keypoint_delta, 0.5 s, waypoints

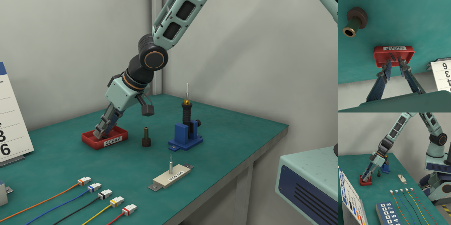R -181 327 763, -51 81 27, -45 1 -89, 24. Camera 361, 0 34 94, 100 -1 0

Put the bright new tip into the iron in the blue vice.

R508465496
